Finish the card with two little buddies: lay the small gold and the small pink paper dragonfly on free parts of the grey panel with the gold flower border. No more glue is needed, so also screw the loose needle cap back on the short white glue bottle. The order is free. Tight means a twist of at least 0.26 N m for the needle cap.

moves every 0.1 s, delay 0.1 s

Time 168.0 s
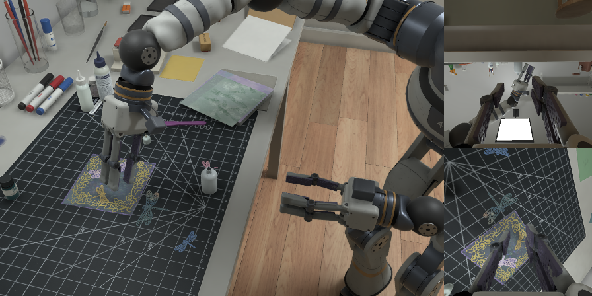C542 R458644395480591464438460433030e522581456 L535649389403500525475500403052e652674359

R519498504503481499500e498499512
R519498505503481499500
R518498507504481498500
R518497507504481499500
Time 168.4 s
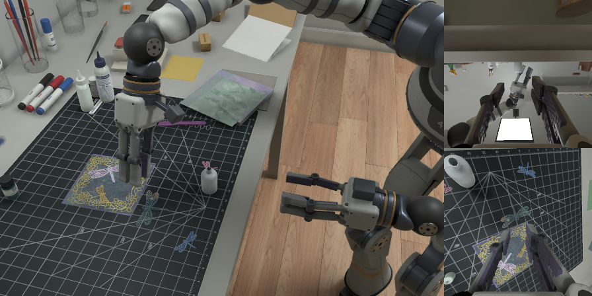C542 R465644396490593464455463419030e522580460 L535649389403500525475500403052e652674359

R517498508504481499500
R516498509503481500500
R515498509503482500500
R515498510504482500500
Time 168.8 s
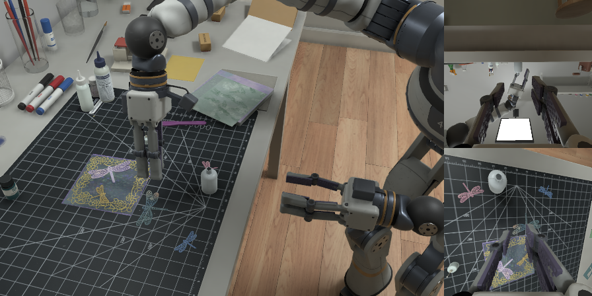C542 R472643400501594467479468408030e522579463 L535649389403500525475500403052e652674359

R515498511504481500500
R514498511504481500500
R513498511504482500500
R512498511503482501500
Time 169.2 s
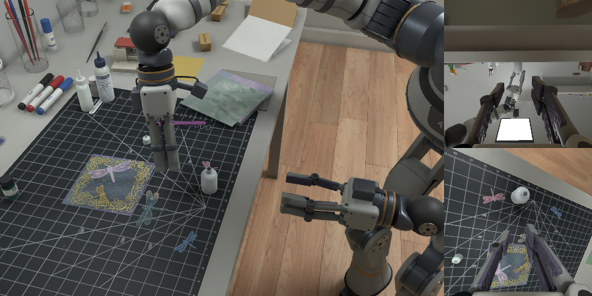C542 R478642404508596473505473404030e522577465 L535649389403500525475500403052e652674359

R511499510503481501500
R510499510503481502500
R509499509503481502500
R508499510503482502500
